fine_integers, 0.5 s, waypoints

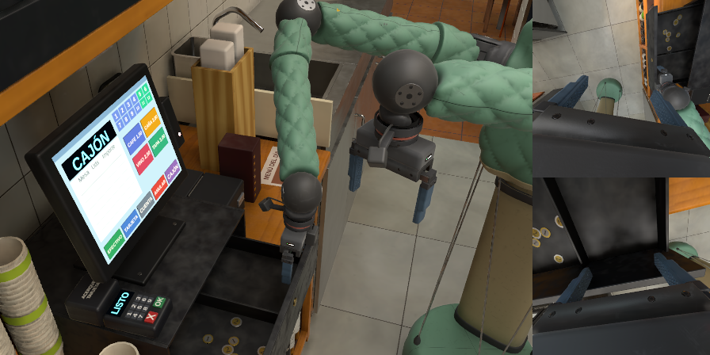R 841 -281 115, 2 -5 -100, -91 -41 0, 110. L 912 -37 481, 0 0 -100, 0 -100 0, 110. Camera 1538 278 1035, -59 -54 -60, -67 74 -1
84081,-28087,11463,26046,-16919,734,11000,91226,-3748,48063,-31392,-9,47,11000

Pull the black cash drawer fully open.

81443,-22195,11560,26098,-16931,711,11000,91065,-3647,48187,-31389,-18,34,11000
